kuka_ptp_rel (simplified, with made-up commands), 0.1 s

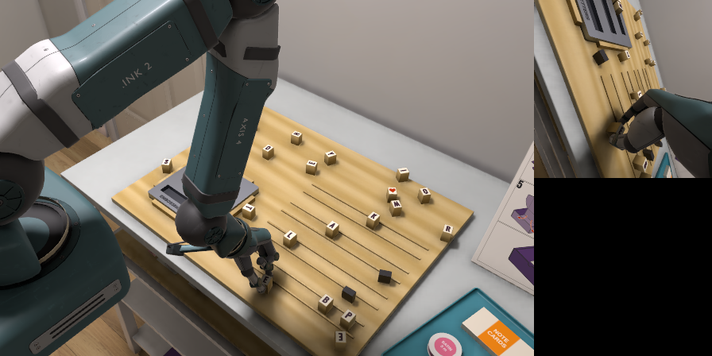R joints 12 62 138 -55 -38, 383 -80 841, -2 -38 -93, 94 30 -14, 10, tips 15 29 125, 15 64 126, 7 44 74. Torso joints 791. Base. Camera -41 -484 1627, 54 50 -68, 67 -74 -1

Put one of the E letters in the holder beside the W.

GRIP(0.0)
SET_middle({middle_x 0.0, middle_y 0.0, middle_z -2.0})
